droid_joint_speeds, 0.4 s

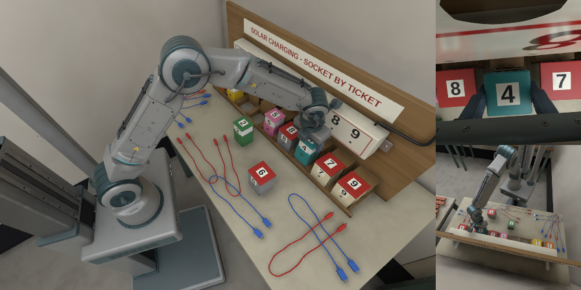R joints -14 39 -20 89 26 42 -36, 682 25 127, 25 8 -97, 31 -95 0, 62. Torso joints 493. Base. Camera 314 -368 784, 7 60 -80, 96 -25 -10

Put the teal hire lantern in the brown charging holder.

[-0.01, 0.12, -0.02, 0.04, 0.14, -0.12, -0.12, 0.55, 0.003, 0.000, 0.000, 0.000]
